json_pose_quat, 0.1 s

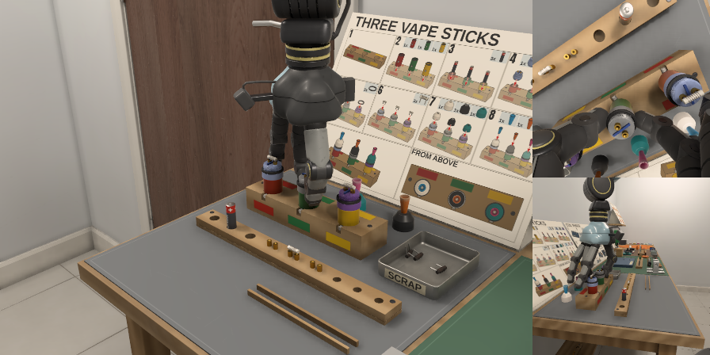R 670 206 74, 1 1 -100, 46 89 1, 26, tips 0 -26 175, 30 102 174, 0 24 178, -30 94 176. Camera 145 -393 448, 54 73 -42, 79 -61 -3
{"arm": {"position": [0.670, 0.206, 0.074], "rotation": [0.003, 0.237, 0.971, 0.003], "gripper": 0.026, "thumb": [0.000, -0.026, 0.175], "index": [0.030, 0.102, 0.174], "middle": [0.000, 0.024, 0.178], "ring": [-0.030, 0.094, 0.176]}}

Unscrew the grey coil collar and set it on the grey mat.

{"arm": {"position": [0.670, 0.206, 0.075], "rotation": [0.000, 0.282, 0.959, 0.003], "gripper": 0.013, "thumb": [0.000, -0.024, 0.175], "index": [0.030, 0.103, 0.174], "middle": [0.000, 0.020, 0.177]}}
